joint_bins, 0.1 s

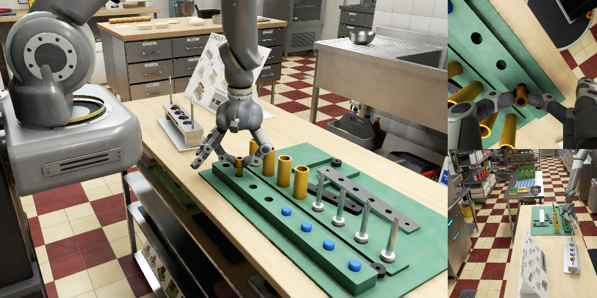R joints 14 37 27 129 -52 27 -92, 455 79 915, 0 0 -100, -73 68 0, 17, tips 0 -23 158, 30 108 171, 0 17 160, -30 111 168. Torso joints 869. Base. Camera -19 -650 1375, 46 78 -44, 86 -51 0

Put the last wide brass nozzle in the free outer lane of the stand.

130 126 130 128 130 130 126 4 128 128 128 128 128 128 128 128 128 128 126 129 128 128 128 128
